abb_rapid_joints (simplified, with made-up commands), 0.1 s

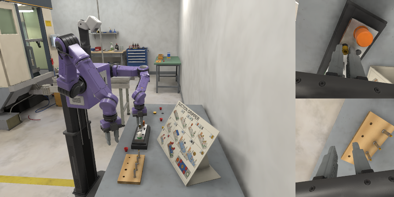R joints 161 19 -18 124 -10 -39 45, 390 -380 162, 0 0 -100, 66 75 0, 32. L joints 91 12 75 96 -64 -89 45, 422 -41 86, -1 0 -100, 90 43 -1, 13. Torso joints 821. Base. Camera 803 -1137 689, -26 90 -34, 96 27 -2
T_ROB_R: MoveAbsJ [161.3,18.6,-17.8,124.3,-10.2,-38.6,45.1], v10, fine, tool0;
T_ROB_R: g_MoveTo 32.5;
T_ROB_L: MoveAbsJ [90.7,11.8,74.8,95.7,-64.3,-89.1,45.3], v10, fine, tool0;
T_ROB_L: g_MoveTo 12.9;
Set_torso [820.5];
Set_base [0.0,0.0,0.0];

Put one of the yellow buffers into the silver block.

T_ROB_L: MoveAbsJ [90.0,11.6,74.2,95.4,-65.4,-88.2,45.1], v40, fine, tool0;
T_ROB_L: g_MoveTo 0.0;
